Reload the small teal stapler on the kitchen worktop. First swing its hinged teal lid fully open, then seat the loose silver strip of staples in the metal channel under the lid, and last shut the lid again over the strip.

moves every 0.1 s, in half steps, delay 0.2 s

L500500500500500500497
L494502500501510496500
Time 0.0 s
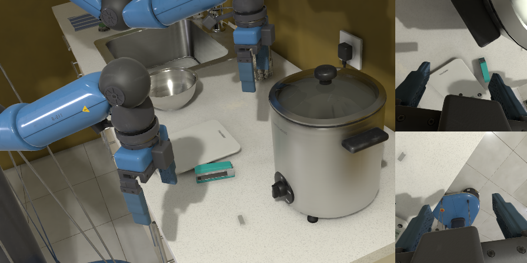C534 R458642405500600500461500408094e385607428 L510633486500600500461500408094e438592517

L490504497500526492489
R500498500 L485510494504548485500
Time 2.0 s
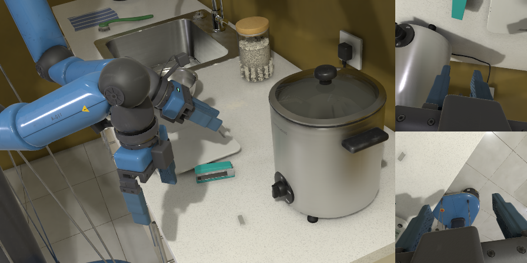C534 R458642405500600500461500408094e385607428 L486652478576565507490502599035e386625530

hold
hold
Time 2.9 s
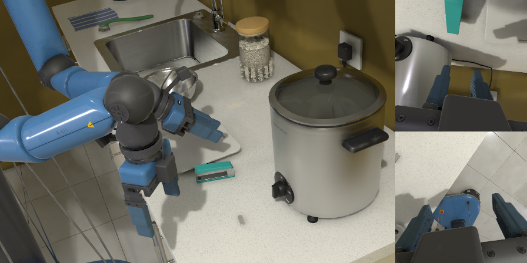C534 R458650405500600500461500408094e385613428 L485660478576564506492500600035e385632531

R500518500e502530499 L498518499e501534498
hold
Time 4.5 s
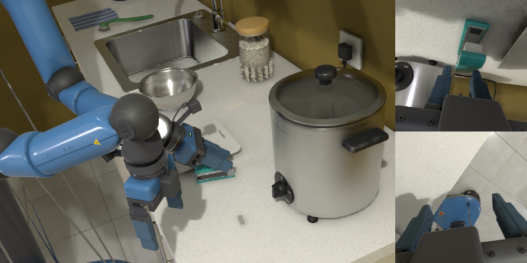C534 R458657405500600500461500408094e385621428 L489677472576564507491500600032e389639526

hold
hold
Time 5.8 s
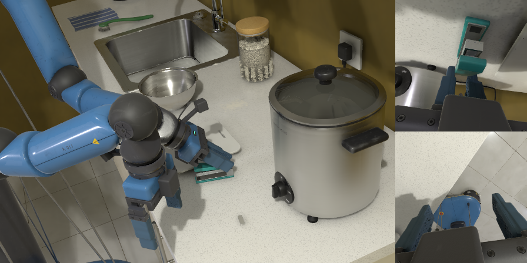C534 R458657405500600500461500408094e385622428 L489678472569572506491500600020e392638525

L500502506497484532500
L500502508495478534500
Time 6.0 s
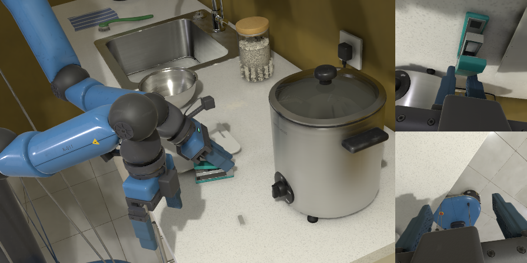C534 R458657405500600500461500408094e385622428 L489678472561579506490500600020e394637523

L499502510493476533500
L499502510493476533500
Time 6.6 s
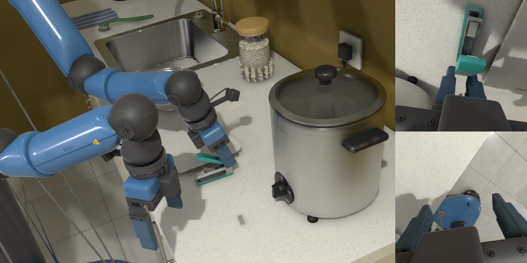C534 R458657405500600500461500408094e385622428 L489678474527596510465500594020e408630517

L501502504486490529500
L501502502486496529500
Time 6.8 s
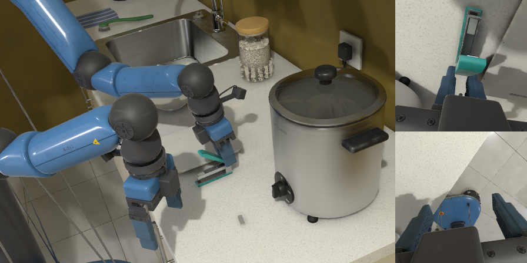C534 R458657405500600500461500408094e385622428 L488678475514599507457500590020e413627516

L501502502486498529500
L502502501487500525500
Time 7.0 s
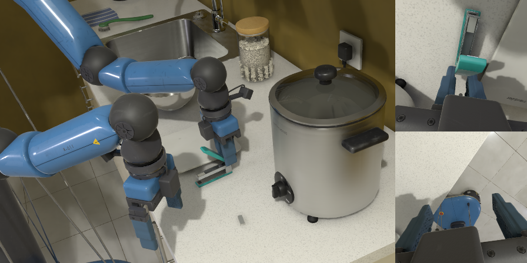C534 R458657405500600500461500408094e385622428 L489678475503600502455500589020e418625516

L500502500490500520500
L500500500495500511500
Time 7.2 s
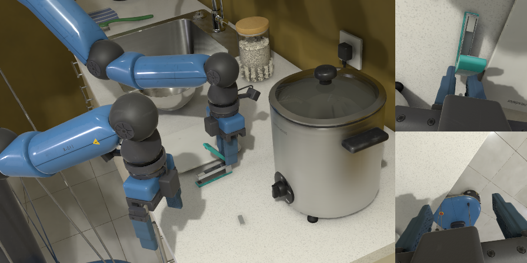C534 R458657405500600500461500408094e385622428 L489678476492600496454500589020e423621516

L500500500497500503500
hold
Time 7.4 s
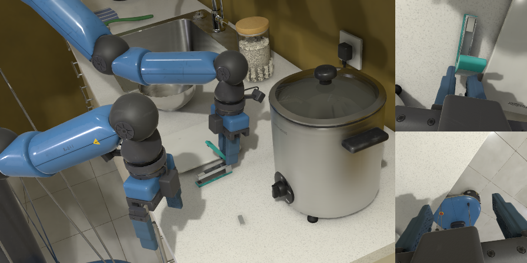C534 R458657405500600500461500408094e385622428 L489678476485599493454499589020e426619516

hold
L500500500500500500518
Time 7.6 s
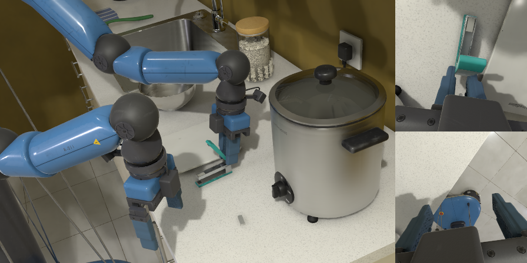C534 R458657405500600500461500408094e385622428 L489678476484598492455500589020e427618517

hold
hold
hold
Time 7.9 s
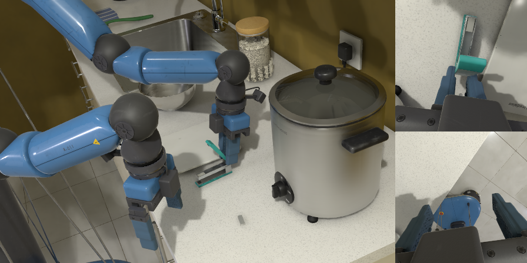C534 R458657405500600500461500408094e385622428 L489678476484598492455500589020e427618517

hold
hold
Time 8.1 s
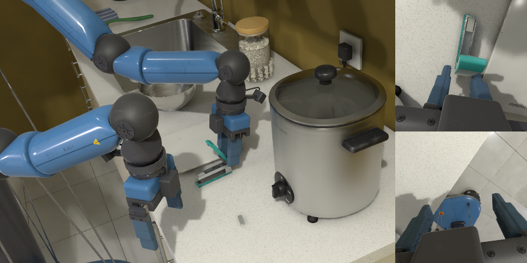C534 R458657405500600500461500408094e385622428 L489678476484598492455500589038e427618517

L500498500501500496500
L500496500505500491500
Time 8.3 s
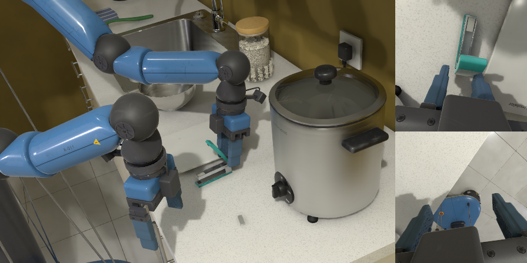C534 R458657405500600500461500408094e385622428 L489678476484598492455500589038e427618517

L496496499509500482500
L495494496517500469500
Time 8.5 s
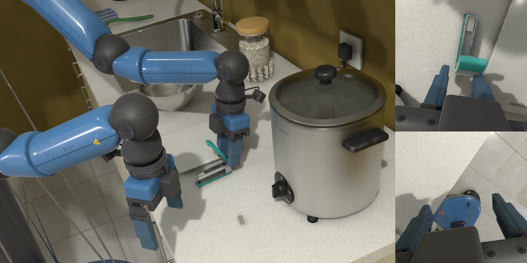C534 R458657405500600500461500408094e385622428 L489678476486599493455500589038e426619517

L493488496522500458500
L491486495524500453500
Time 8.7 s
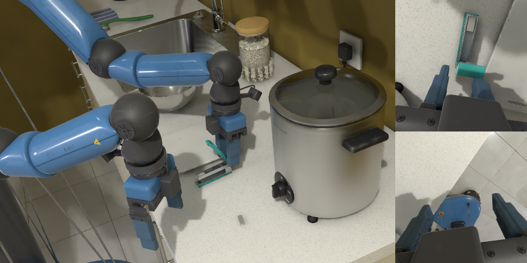C534 R458657405500600500461500408094e385622428 L488678475494600497455500589038e423621517

L490486497526500451500
L492486498527500449500
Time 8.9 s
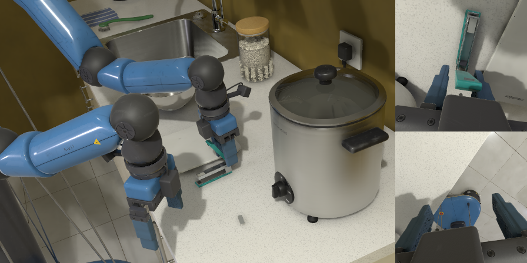C534 R458657405500600500461500408094e385621428 L488676475511599506454500589038e417625516

L495488496527500449500
L494488498526500451500
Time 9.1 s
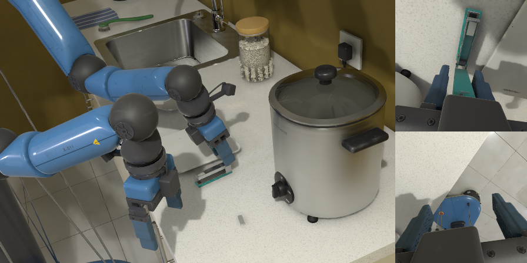C534 R458657405500600500461500408094e385621428 L487674475530594516454500589038e410629516

L494486498526500451500
L492486498524500451500
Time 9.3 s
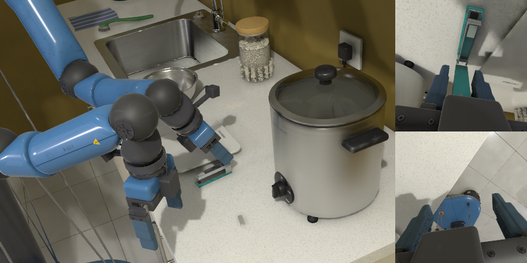C534 R458657405500600500461500408094e385621428 L486673474547585525454500589038e403632515

L493488496524500451500
L492488498526500451500
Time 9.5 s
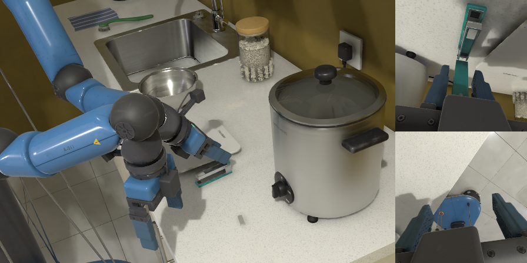C534 R458657405500600500461500408094e385621428 L486672474562572532454500589038e398634516

L494488498525500455500
L497490497518500468500
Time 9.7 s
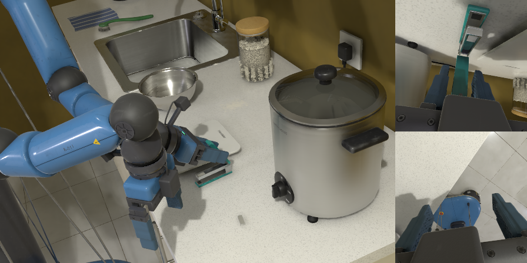C534 R458657405500600500461500408094e385621428 L485670474574556538454500589038e394635515

L497494497510500478462
L498496499505500489500
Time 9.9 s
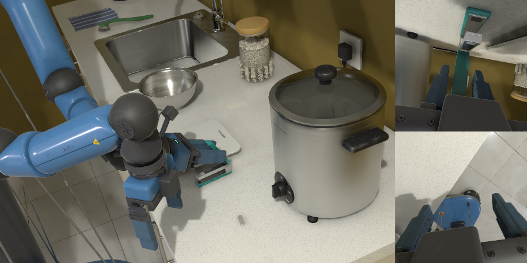C534 R458657405500600500461500408094e385622428 L484669473581540542454499589038e392635515

hold
hold
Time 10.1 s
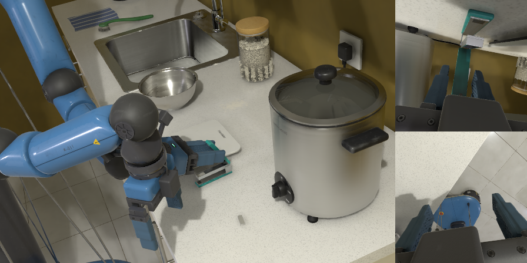C534 R458657405500600500461500408094e385622428 L484669473584533543454500589038e392635514

hold
hold
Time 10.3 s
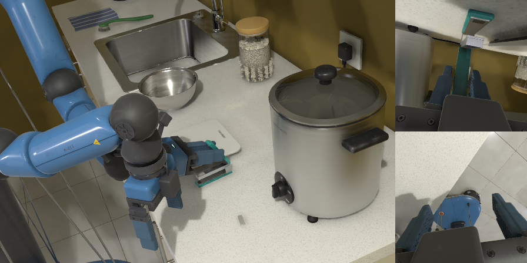C534 R458657405500600500461500408094e385622428 L484669473584533543454500589022e392635514

L499500502499500502500
L503500503496500507500
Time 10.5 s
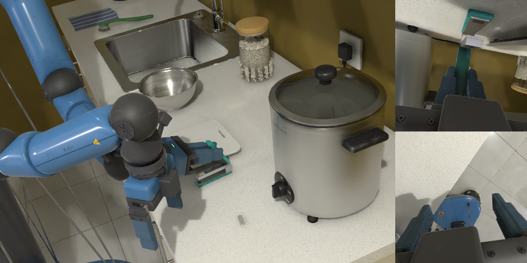C534 R458657405500600500461500408094e385622428 L484669473584533543454500589020e392635514

L505498504492500514500
L509498507489500524500
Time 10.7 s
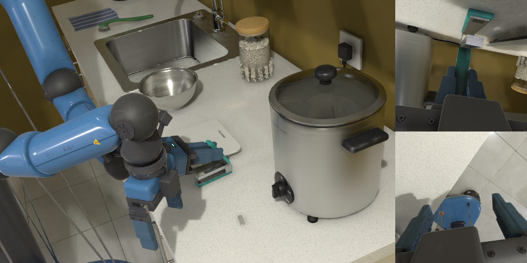C534 R458657405500600500461500408094e385622428 L484668473584534543454500589020e392635514

L512498508485500531500
L512498508482500532500
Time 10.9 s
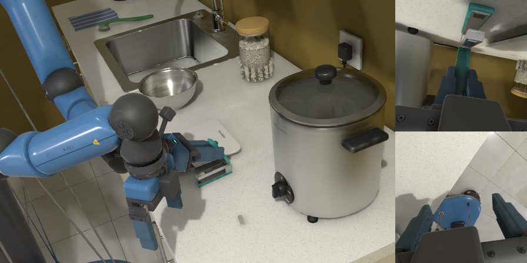C534 R458657405500600500461500408094e385622428 L485668473581541542454500589020e392635514

L512498508482500532500
L513500506485500531500
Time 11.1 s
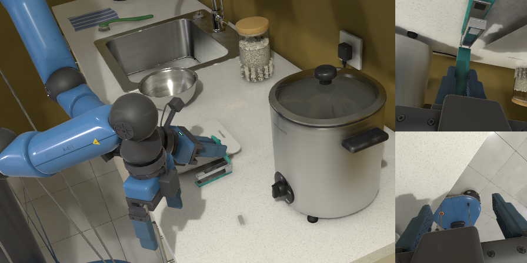C534 R458657405500600500461500408094e385621428 L486668474575554539454500589020e393635515

L513500506485500531500
L513500506482500532500
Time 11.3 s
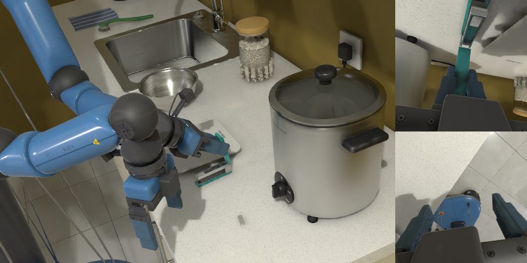C534 R458657405500600500461500408094e385622428 L487668475568565535454500589020e396634516

L513502506482500532500
L513502506485500531500
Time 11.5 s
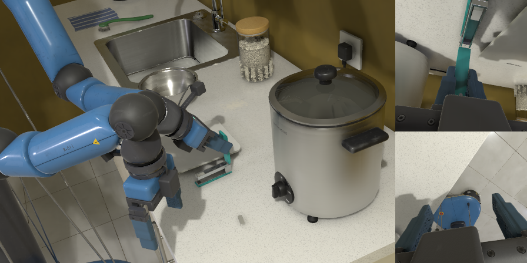C534 R458657405500600500461500408094e385622428 L489668476559575531454500589020e399633515

L512502508485500531500
L512504508482500532500
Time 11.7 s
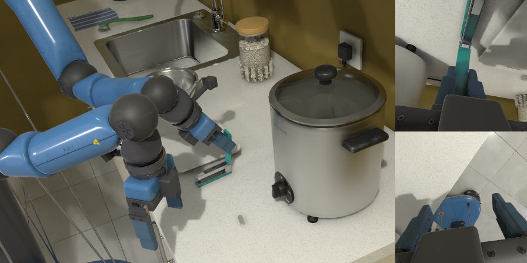C534 R458657405500600500461500408094e385622428 L490668476549583525454500589020e403632515

L512504508482500532500
L511506505483500531500
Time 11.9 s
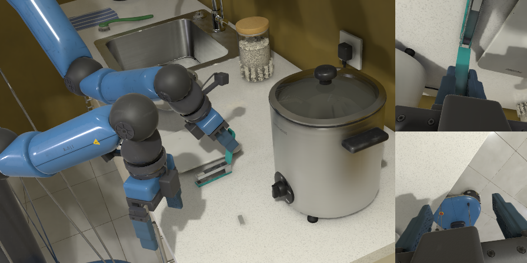C534 R458657405500600500461500408094e385622428 L492668477538590520455499589020e407630515

L511506505483500531500
L511506505484500533500
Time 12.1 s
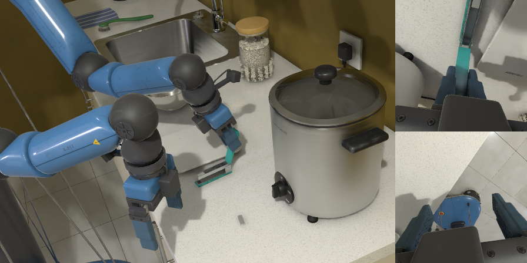C534 R458657405500600500461500408094e385622428 L493669478527595514455500589020e412628515

L511506505485500531500
L507504504487500525500
